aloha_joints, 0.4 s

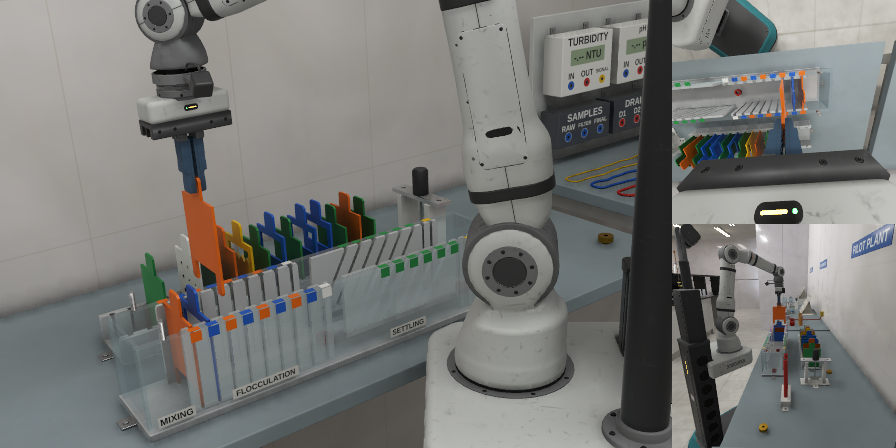R joints 6 3 106 0 71 43, 475 -44 1121, -1 0 -100, 76 65 0, 3. Torso joints 461. Base. Camera 138 931 1422, 14 -93 -35, -99 -13 -7
[0.106, 0.048, 1.852, -0.001, 1.247, 0.759, 0.03, 0.461, 0.000, 0.000, 0.000]

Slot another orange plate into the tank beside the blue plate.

[0.107, 0.063, 1.941, 0.003, 1.131, 0.756, 0.00, 0.461, 0.000, 0.000, -0.001]
